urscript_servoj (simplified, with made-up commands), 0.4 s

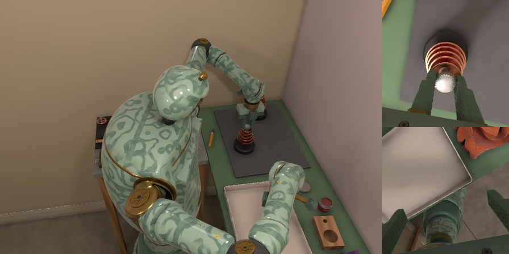R joints 119 33 -107 115 -101 95 -131, 395 -115 263, 0 0 -100, 0 -100 0, 110. L joints 51 96 -60 131 111 -92 -2, 295 409 148, 0 0 -100, 91 40 0, 25. Torso joints 390. Base. Camera 247 -686 1168, -14 71 -69, 98 19 0
right: servoj([2.0782, 0.5737, -1.8594, 2.0058, -1.7640, 1.6561, -2.2890])
right: rq_move(0)
left: servoj([0.8865, 1.6744, -1.0493, 2.2878, 1.9430, -1.5994, -0.0338])
left: rq_move(197)
set_torso([0.390])
set_base([0.000, 0.000, 0.0000])

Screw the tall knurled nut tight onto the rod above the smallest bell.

right: servoj([2.0785, 0.5750, -1.8595, 2.0069, -1.7641, 1.6560, -2.2891])
left: servoj([0.8787, 1.6733, -1.0431, 2.2919, 1.9403, -1.6004, -0.9418])
left: rq_move(204)
set_base([0.000, 0.000, 0.0001])
